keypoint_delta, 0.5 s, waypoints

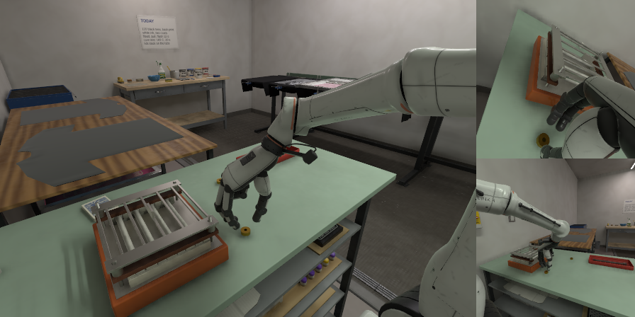R 11 414 517, 2 100 1, -98 2 -21, 36, tips 21 38 176, 34 95 178, 9 95 178, -14 57 94, -31 56 85. Base. Camera 468, -1 42 91, 100 2 0

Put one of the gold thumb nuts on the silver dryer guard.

R500535500504500501495500499t500499500i500500500m500500500r500500500l500500500 B500500500
